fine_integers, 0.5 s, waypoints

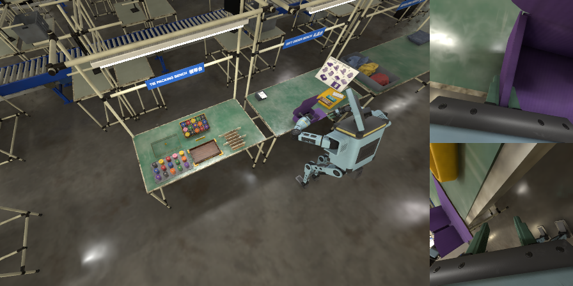R 456 -342 760, 32 63 -71, -34 -62 -71, 50. L 533 119 823, 38 0 -93, 1 -100 0, 9. Base. Camera -235 1539 2548, 48 -20 -85, -43 -90 -4
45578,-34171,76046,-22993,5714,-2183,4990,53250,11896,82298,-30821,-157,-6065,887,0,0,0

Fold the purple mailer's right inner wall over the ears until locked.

45915,-31068,77877,-23116,5547,-2217,4990,53260,11899,82246,-30828,-123,-6148,106,41,-9,0
